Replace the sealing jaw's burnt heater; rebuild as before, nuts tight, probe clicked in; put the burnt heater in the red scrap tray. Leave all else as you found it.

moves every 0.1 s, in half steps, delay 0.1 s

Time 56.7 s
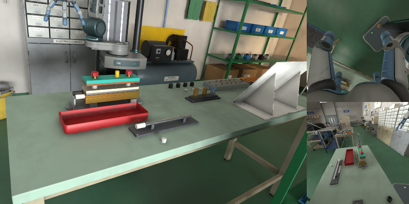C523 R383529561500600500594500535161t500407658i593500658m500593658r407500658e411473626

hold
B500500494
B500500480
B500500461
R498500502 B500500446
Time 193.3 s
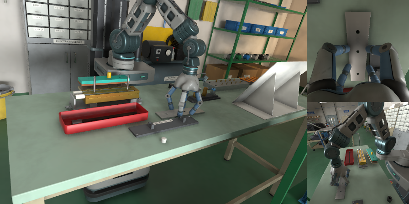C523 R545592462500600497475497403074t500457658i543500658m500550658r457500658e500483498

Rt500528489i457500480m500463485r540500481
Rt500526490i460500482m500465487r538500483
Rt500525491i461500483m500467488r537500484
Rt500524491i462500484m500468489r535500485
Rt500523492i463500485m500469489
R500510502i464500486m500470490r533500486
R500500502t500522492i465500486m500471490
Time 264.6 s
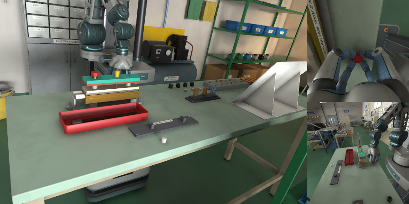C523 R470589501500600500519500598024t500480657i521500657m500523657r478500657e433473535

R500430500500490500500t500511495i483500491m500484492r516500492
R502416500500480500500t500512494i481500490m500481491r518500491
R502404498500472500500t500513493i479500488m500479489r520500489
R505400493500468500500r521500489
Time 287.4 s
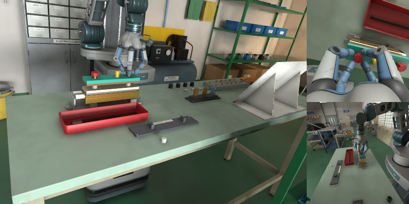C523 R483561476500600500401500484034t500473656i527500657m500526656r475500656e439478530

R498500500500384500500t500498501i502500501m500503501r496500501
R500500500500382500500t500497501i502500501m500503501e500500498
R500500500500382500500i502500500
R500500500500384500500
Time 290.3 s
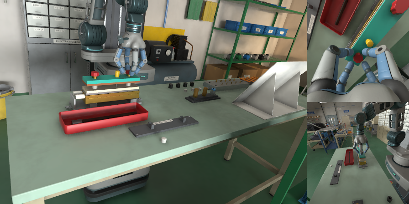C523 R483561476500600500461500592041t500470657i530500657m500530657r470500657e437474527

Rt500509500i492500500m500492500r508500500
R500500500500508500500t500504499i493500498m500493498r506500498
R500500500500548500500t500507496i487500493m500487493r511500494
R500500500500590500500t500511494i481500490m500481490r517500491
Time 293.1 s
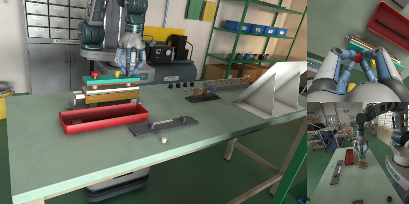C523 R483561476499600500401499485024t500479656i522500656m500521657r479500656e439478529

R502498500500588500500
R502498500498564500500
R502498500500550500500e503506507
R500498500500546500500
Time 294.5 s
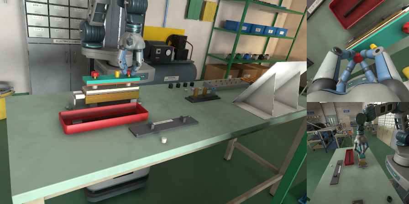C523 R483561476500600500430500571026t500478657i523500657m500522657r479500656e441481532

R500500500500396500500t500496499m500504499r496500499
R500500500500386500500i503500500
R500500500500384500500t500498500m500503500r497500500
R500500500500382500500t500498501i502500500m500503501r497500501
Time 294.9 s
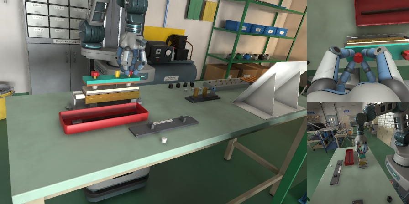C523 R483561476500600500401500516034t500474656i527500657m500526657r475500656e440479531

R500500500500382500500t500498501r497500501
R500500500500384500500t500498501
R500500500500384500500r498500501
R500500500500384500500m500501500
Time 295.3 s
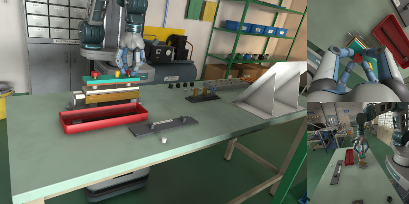C523 R483561476500600500422500437038t500471657i529500657m500529657r472500657e439477530

R502500500500382500500
R500500500500382500500
R500500500500384500500
R500500500500384502500i501500501e502502498
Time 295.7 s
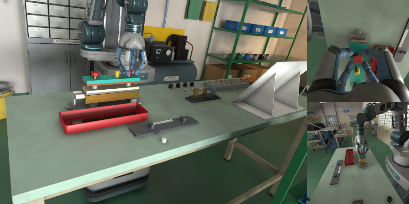C523 R483561476500600500496500400040t500471657i529500657m500529657r471500657e438476529

R500500500500384502500
R500498500500382500500
R500498500500382500500
R500500500500384500500
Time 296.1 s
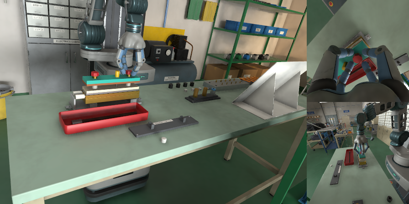C523 R483561476500600500572500430040t500471657i530500658m500530657r471500657e438476528

R502500500500384502500
R500500500500384502500
R500500500500382500500e502502500
R500500500500382500500
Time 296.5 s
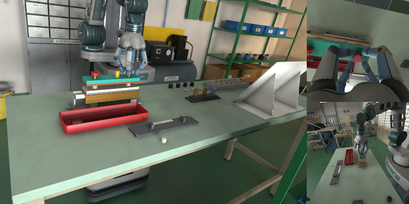C523 R483561476500600500600500507040t500471657i530500658m500530657r471500657e437475527

R500500502500384500500
R502500500500384500500
R500500500500384500500
R500498500500382500500
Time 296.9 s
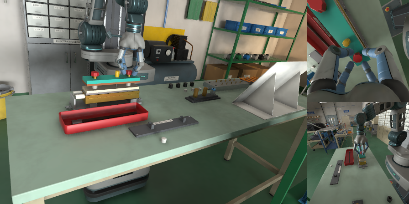C523 R483561476500600500561500579040t500471657i530500658m500530657r471500657e437474527

R500500500500382500500
R500500500500384500500
R500500500498410500500
R500500500498454500500
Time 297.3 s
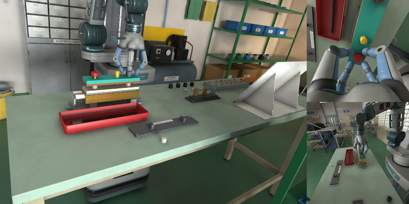C523 R483561476500600501481499598040t500471657i530500658m500530657r471500657e437474526

R500500500500486500500
hold
hold
Rt500506500i493500500m500494500r506500500
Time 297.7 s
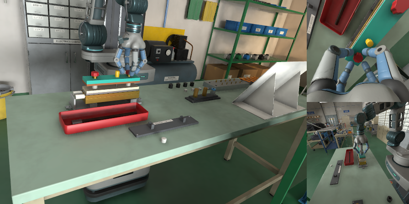C523 R483561476500600500461500592040t500471657i530500658m500530657r471500657e437474527

Rt500512500i487500500m500488500r512500500
Rt500512500m500488500r512500500
R500500500500508500500t500504498i492500497m500493497r507500497
R500500500500540500500t500515490i474500484m500476485r523500486e501508504
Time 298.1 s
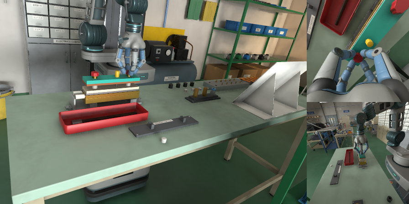C523 R483561476500600500462500592025t500478659i523500659m500522659r479500658e437474527

R500502500500576500500t500526481i459500468m500462470r538500471
R500500500500596500500t500526483i459500469m500462472
R500498500500602500500t500531479i454500461m500457464r543500464
R500496500500602500500m500456463r543500463
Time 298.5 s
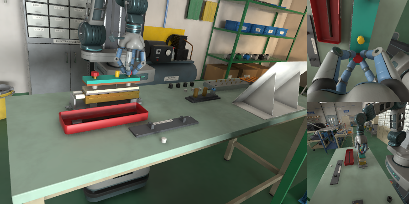C523 R483561476500600500515500599022t500479656i521500657m500520656r480500656e437475527

R500496502500602500500i454500460
R500496502500600500500
R500496502500600500500
R502496502500602500500e503506507
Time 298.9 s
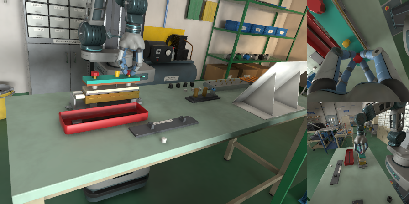C523 R483561476500600500577500564022t500479656i521500657m500520656r480500656e437474527

R502496502500602500500
R502496502500600500500
R502496502500600500500
R502496502500600500500
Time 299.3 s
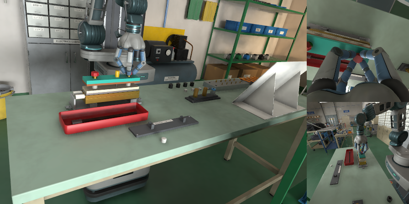C523 R483561475500600500600500496022t500479656i521500657m500520656r480500656e438475528

R502496502500598500500
R502496502500590500500
R502496502500578500500e503506505
R502496502500572500500
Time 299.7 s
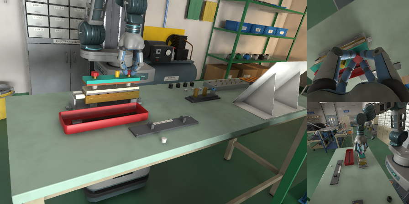C523 R483561475500600500575500434022t500479656i521500657m500520656r480500656e437475528

R504496503500570500500
R504496503500570500500
R504496503500572500500
R504496503500572500500
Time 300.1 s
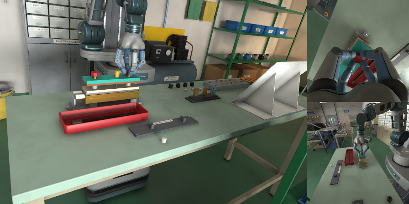C523 R483561476500600500533500406022t500479656i521500657m500520656r480500656e438476529

R504496501500570500500
R504496501500570500500
R504496501500570500500
R504496501500570498500e501506504
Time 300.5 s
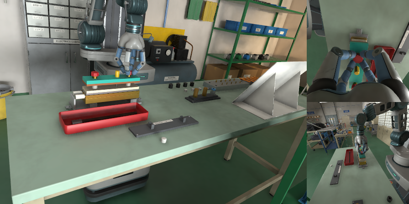C523 R483561476500600500482500402022t500479656i521500657m500520656r480500656e438476528

R504496501500570498500
R504496501500572500500
R504496501500572500500i453499460m501456463r543499464
R504496501500570500500
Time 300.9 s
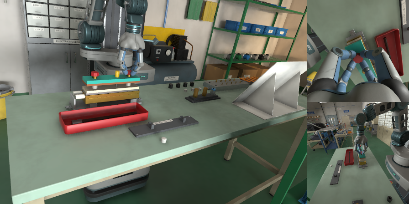C523 R483562476499600500436500423022t500479656i521500657m500520656r480500656e438477529

R504496501500570498500
R504496501500572500500
R502496500500572500500e503506505
R502496500500572500500
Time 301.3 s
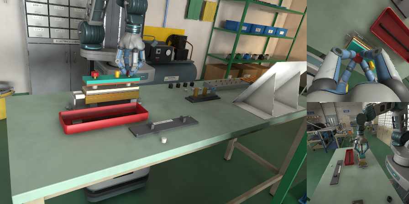C523 R483562476499600500407499464022t500480656i521500657m500520656r480500656e438477529

R502496500498570498500
R500500500500488500500
Rt500530480i453499459m501456463r543499463
hold
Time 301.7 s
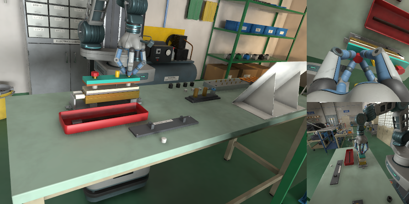C523 R483562476499600500402499479022t500479656i521500657m500520656r480500656e439478530

Ri453499459m501456463r543499463
Ri453499459m501456463r543499463
Rt500523486i462499472m501464475r535499475
Rt500508496i485500493m500487493r513500493
Rt500499500i501500500m500501500r499500500
Rt500497500i503500500m500503500r497500500
R500498500t500495500i505500500m500505500r495500500
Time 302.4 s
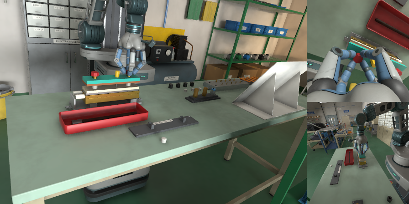C523 R483561476499600500403499478025t500478656i522500657m500521656r479500656e439477529

R500482500t500482500i519500499m500518500r481500500
R500462500t500469501i531500499m500531500r469500500
R500442502t500474501i527500500m500528501r472500501
R499430506m500518500
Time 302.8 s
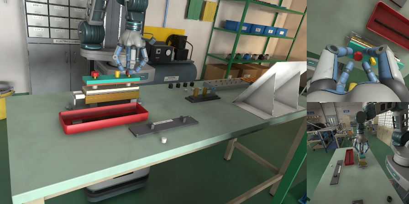C523 R483558476500600500403500477057t500461657i538500657m500537657r463500657e438477530

R496424514i506500500m500507500
R492424523
R490430537
R487436545
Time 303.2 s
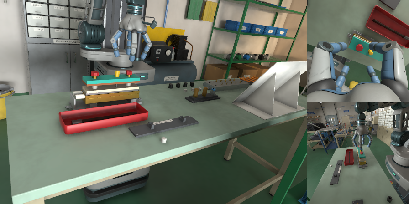C523 R482542479500600500403500477089t500446657i554500657m500554657r446500658e435474533

R487446543
R491460535
R495478519
hold
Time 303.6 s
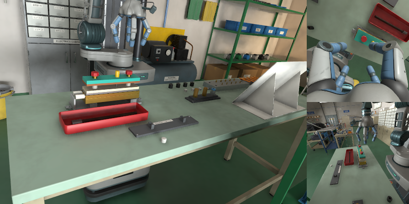C523 R480531487500600500403500477089t500446657i554500657m500554657r446500658e430473539

hold
hold
hold
hold
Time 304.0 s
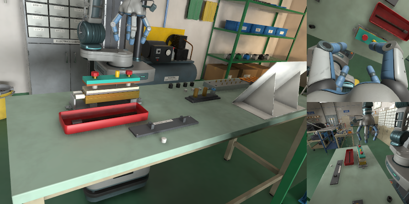C523 R479530488500600500403500477089t500446657i554500657m500554657r446500658e430472539

hold
R500500498
hold
hold
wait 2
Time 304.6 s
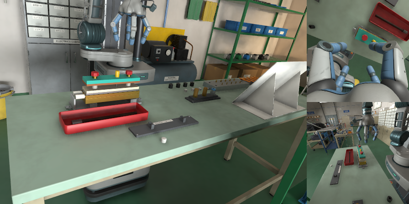C523 R479530488500600500403500477089t500446657i554500657m500554657r446500658e430472539

hold
hold
hold
hold
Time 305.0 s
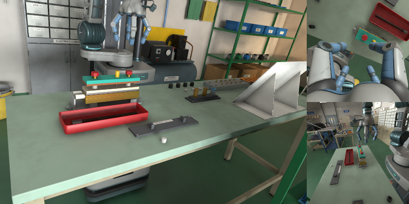C523 R479530488500600500403500477089t500446657i554500657m500554657r446500658e430472539

hold
hold
hold
hold
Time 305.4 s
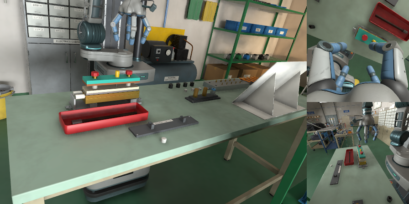C523 R479530488500600500403500477089t500446657i554500657m500554657r446500658e430472539

done
